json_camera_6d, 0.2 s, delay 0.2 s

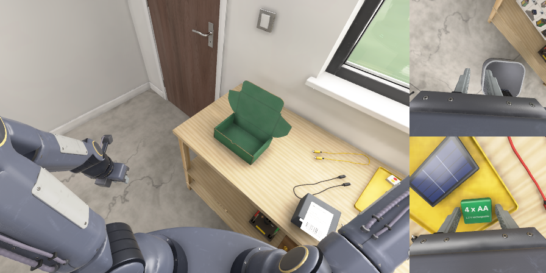R 704 317 700, -1 62 79, 13 78 -61, 70. L -297 151 661, 2 47 88, 99 9 -7, 30. Base. Head 6 52. Camera 766, 0 -61 -79
{"right": {"position": [0.704, 0.317, 0.700], "rotation": [0.991, -0.100, 0.085, 0.131, 0.781, -0.610], "gripper": 0.070}, "left": {"position": [-0.297, 0.151, 0.661], "rotation": [0.108, -0.879, 0.464, 0.994, 0.086, -0.069], "gripper": 0.030}, "base": [0.000, 0.000, 0.000], "head": [0.106, 0.910]}

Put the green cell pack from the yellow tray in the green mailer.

{"right": {"position": [0.704, 0.317, 0.700], "rotation": [0.991, -0.101, 0.084, 0.132, 0.781, -0.610], "gripper": 0.054}, "left": {"position": [-0.297, 0.151, 0.661], "rotation": [0.108, -0.880, 0.463, 0.994, 0.085, -0.070], "gripper": 0.030}, "base": [0.000, 0.000, 0.000], "head": [0.104, 0.910]}
